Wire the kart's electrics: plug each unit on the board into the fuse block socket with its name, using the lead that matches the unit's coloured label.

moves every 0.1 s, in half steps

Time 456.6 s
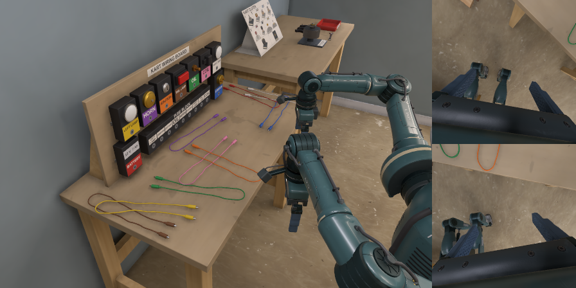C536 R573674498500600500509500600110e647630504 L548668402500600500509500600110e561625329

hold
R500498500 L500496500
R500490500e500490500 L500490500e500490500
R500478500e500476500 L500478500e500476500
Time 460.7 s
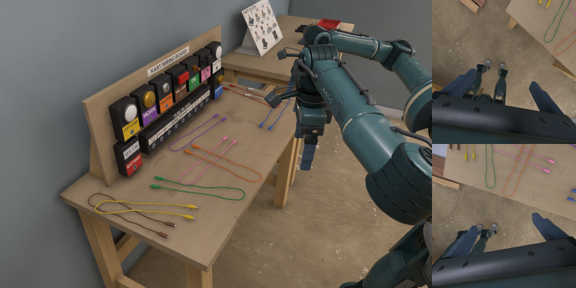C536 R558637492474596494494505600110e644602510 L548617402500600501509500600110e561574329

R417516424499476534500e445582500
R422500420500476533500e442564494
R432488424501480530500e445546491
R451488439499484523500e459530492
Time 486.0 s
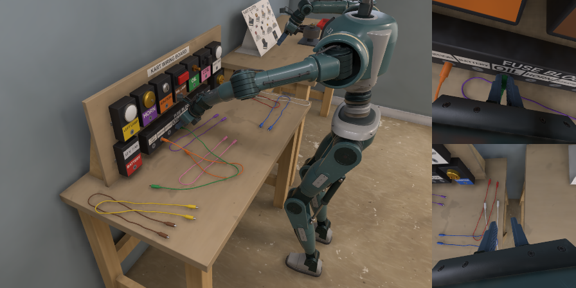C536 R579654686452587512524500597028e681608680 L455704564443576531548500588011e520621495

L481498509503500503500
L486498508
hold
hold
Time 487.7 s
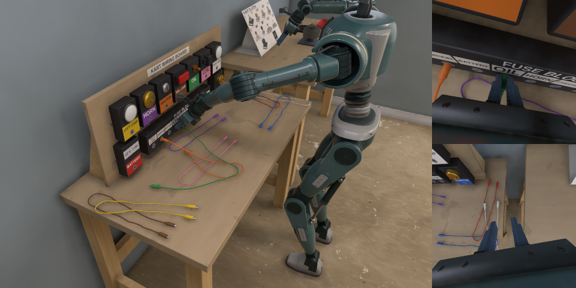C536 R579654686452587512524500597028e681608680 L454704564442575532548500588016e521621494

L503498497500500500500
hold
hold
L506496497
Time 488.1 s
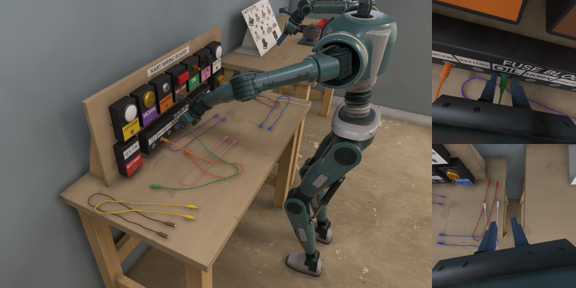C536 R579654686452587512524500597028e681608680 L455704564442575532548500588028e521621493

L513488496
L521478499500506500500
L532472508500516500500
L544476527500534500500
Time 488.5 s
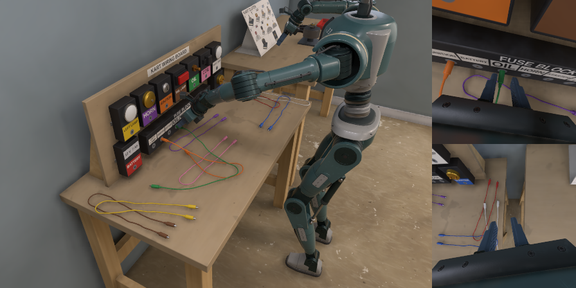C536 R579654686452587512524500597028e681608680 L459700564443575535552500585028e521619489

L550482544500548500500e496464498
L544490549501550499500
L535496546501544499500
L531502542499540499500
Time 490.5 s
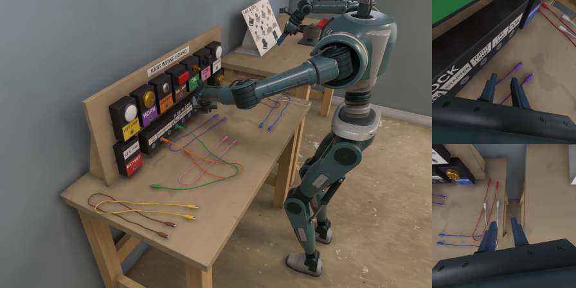C536 R579654686452587512524500597028e681608680 L486701595505575566600500493028e522632500

L545534554500552500500
L533538541500536500500
L518534525501520501500
L510526513
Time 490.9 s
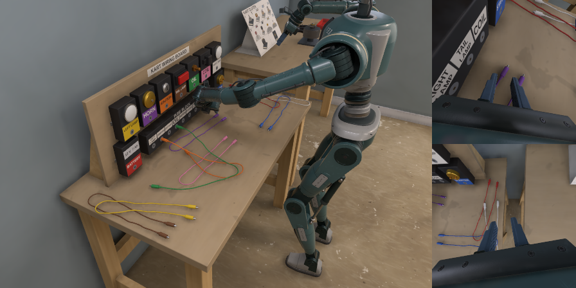C536 R579654686452587512524500597028e681608680 L494708603524574563594499465028e525639515

L501516504
L500508503
hold
hold
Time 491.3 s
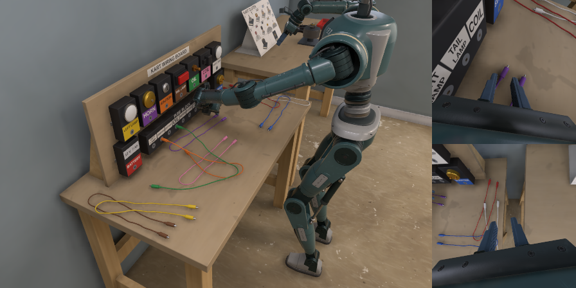C536 R579654686452587512524500597028e681608680 L494710604524574563594500465028e526641517

hold
L501510507500500500505
L507520516500502500500
L512530527
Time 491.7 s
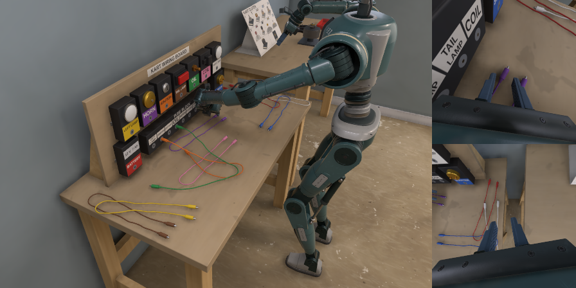C536 R579654686452587512524500597028e681608680 L495713606524574563593500464033e527642519

L512532530499502501500
L511528526
L507520516
L501510507
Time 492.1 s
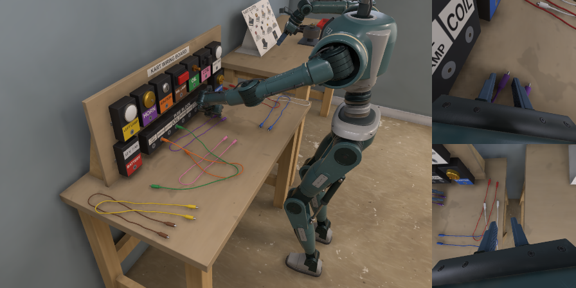C536 R579654686452587512524500597028e681608680 L497718611524575562593500463033e530645527

hold
L500500500
L500500500500500500467
hold
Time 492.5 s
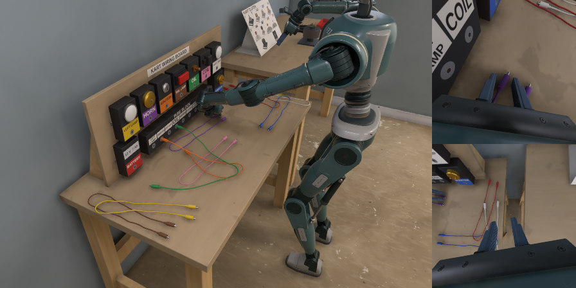C536 R579654686452587512524500597028e681608680 L497718611524575562593500464027e531645528

hold
hold
hold
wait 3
L500492500
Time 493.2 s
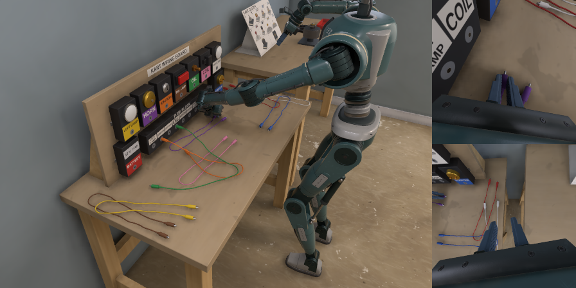C536 R579654686452587512524500597028e681608680 L497718611524575562593500463011e531645528

L500484500
L496468496500496500500e481476471
L493458490500488500500
L487456474500474500500
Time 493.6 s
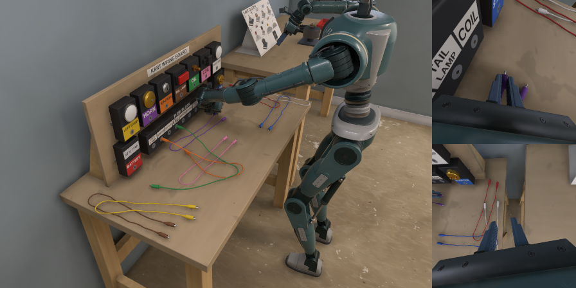C536 R579654686452587512524500597028e681608680 L496712610522575563594500467011e527641522

L483460461500460500500
L476466448500448500500
L473476443500442500500e480440423
L476484446501444499500
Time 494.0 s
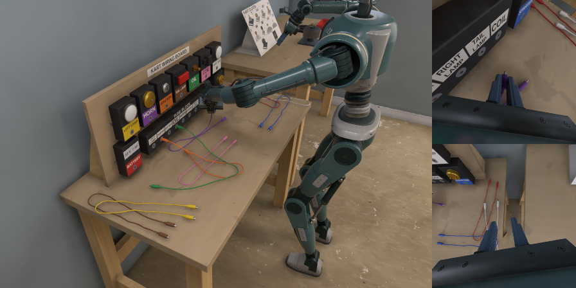C536 R579654686452587512524500597028e681608680 L491705600499575566600501501011e522631503

L481488457501456499500
L486492464500464500500e491446484
L485492467499468499500e495464486
L488494467500468497500e504498472
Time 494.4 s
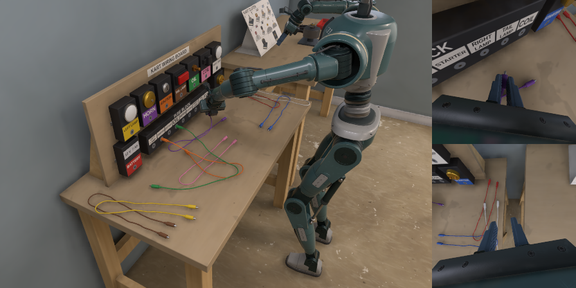C536 R579654686452587512524500597028e681608680 L488703592481575564596500528011e520620498

L487498460500460500500e517536448
L480498447500450500500e527554436
L471494437501442501500e529550443
L468494431500436503500
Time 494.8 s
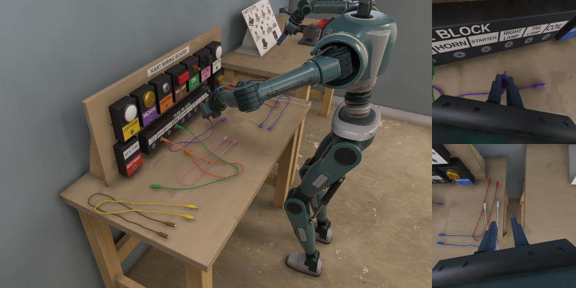C536 R579654686452587512524500597028e681608680 L484702582462575554582499558011e524629487

L467498430500432503500
L461502444501442501500
L456508465501456501500
L454512492500474500500
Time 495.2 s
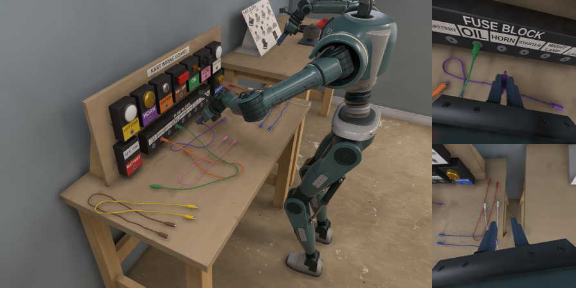C536 R579654686452587512524500597028e681608680 L476703571443574535552499586011e527635484

L459512509
L468506513500498500500
L481502509
L491500505
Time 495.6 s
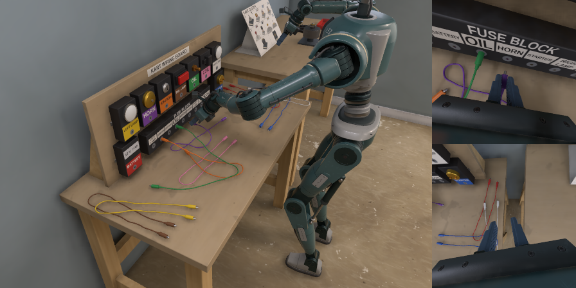C536 R579654686452587512524500597028e681608680 L469704572441574532547499588011e526636489

L497500503
hold
hold
L496500501
L491498503499500499500
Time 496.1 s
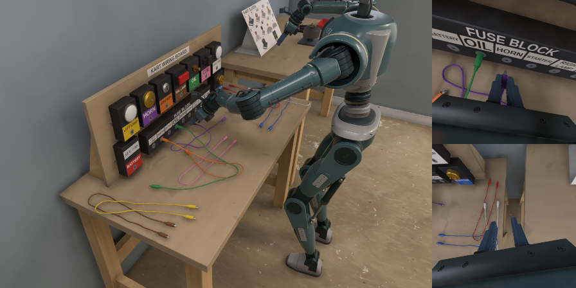C536 R579654686452587512524500597028e681608680 L468705573441574532548499588011e526636490

L486496505
L481496507497502500500e492488515
L481498509
L481498509
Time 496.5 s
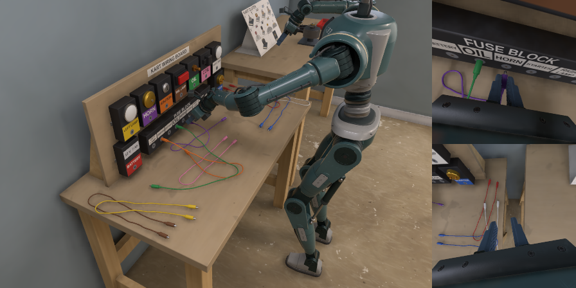C536 R579654686452587512524500597028e681608680 L465704574442575532548500588011e525634493

L483500508
L481498509
L481500509
L480500511
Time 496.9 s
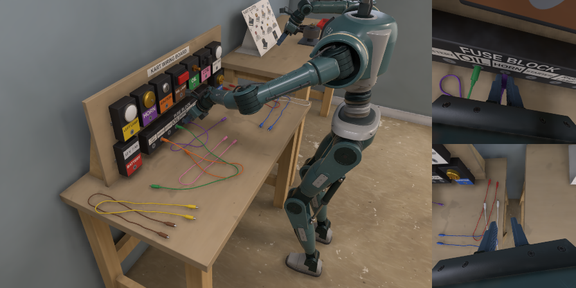C536 R579654686452587512524500597028e681608680 L462704576443576531548500588011e524634496

L477500511
L477500511
L479500509
hold
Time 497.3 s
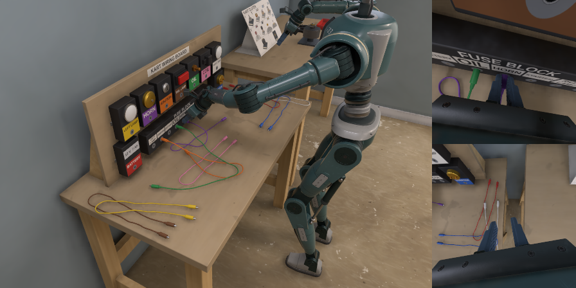C536 R580653686451587512524500597028e681608680 L461704576443576531548501588011e524634497

hold
hold
L494498503
L501498499
L504498499
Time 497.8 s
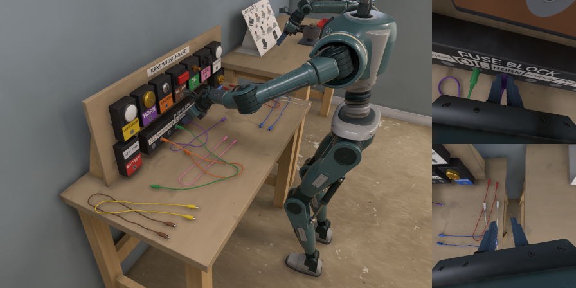C536 R579654686452587512524500597028e681608680 L461704576442575531548501588011e524635496

hold
hold
hold
L503498500500500500517
hold
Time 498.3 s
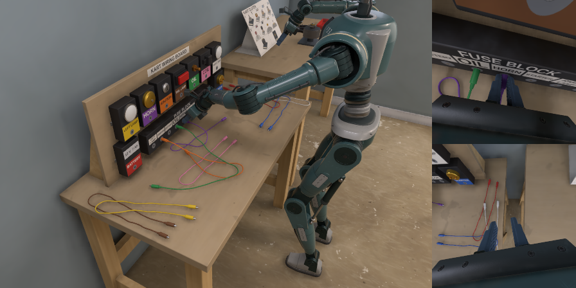C536 R579654686452587512524500597028e681608680 L461704576442575531548501588016e524635496

hold
hold
R494504500 L503498497
R484512501500502503500 L507492496
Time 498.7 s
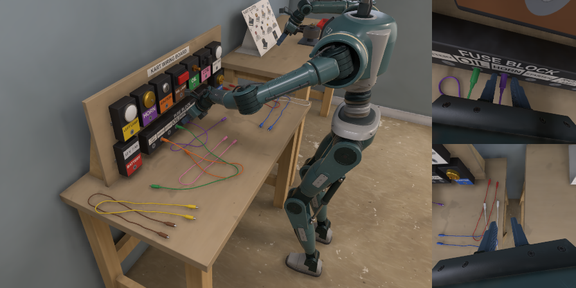C536 R579654686452587512524500597028e680609680 L462704576442575532548500588028e524635496

R469526502501506504500 L514482489
R450544503501510507500 L522468482
R431558502501514507500 L529454470500502497500
R418568503503516509500 L537442457499504496500e506458434
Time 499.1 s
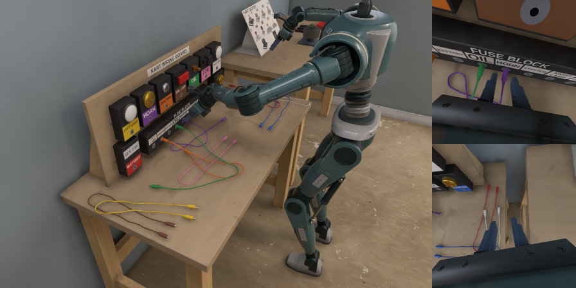C536 R569662687449585516530500595028e672623682 L466697572443575532549500587028e525632489

R412576503504518510500 L540434443496508493500e511446424
R412580503502518511500 L542428433495510491500
R414580502504518510500 L543426426496510490500
R415582503504516510500 L543426423496510490500
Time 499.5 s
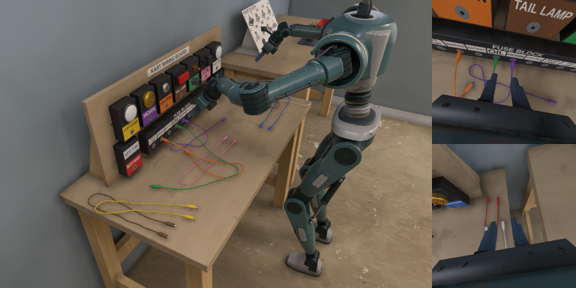C536 R551679688446581524541500591028e655643678 L474683559448579533554500584028e528621472

R418584503505516511500 L543426423495512491500
R419586505504516510500 L545428422495512491500
R426584503505514509500 L545432419495512491500
R433582505504512507500 L545432416495512491500
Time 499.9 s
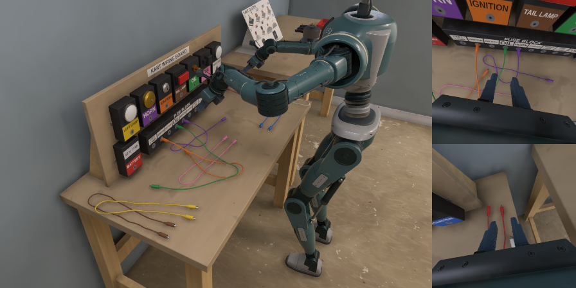C536 R534697689444576532551501586028e640656669 L483668542455583534561501580028e539613456

R449572507503510506500 L543436423495512491500
R463560507503506503500 L540444432496512493500
R479544506e474508484 L531456446497508494500
R490528507501502501500e487502493 L520470462497506494500
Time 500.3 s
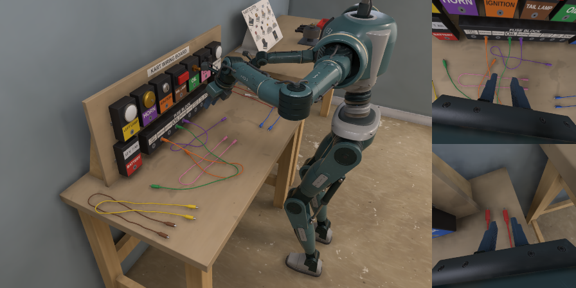C536 R526710690444574536555500584028e631660663 L491656528461586534566500575028e551608444

R497516506 L511482479
hold
hold
hold
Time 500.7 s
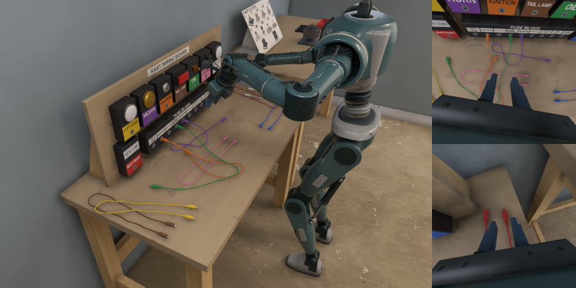C536 R526712690444574537555500583028e630661662 L492654525463587534568500574028e553607443

hold
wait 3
R491510508500498500500
R484520515
R475530518
